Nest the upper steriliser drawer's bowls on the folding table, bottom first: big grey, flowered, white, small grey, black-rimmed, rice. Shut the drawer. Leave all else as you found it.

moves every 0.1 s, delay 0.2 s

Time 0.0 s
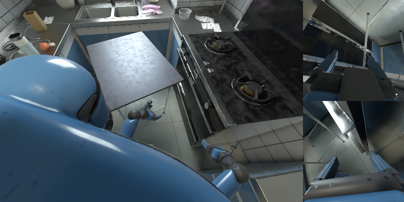C559 R595687279501576565594521474094e530648194 L509684336555570545436501577094e449644234 E534559

hold
B498500505
B491500517
B482499533
B475499547
B469499558
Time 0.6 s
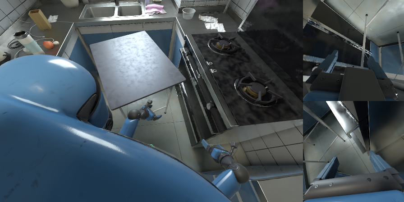C560 R595687279501576565594521474094e529648193 L509685335555571545436501577094e449644234 E534559

B466498565
B465497568
B466498566
B469498559
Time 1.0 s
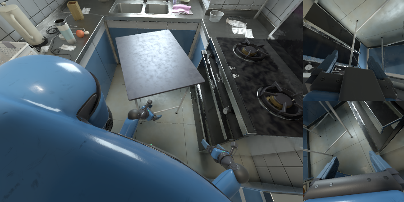C559 R595687279501576565594520474094e530648194 L510684336555570545436501577094e450644234 E534559

B475498549
B482499535
B490500519
B497498511
